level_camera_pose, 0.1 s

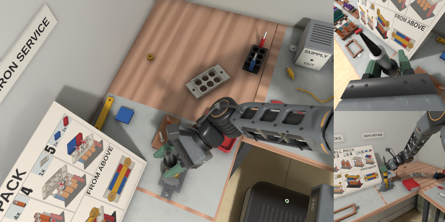R -54 653 157, -78 46 -42, -47 1 88, 43. Camera 828, -7 91 41, 100 8 0
R487663289422546458453501588043

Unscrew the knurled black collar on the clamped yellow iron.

R486663290412546488487501599043
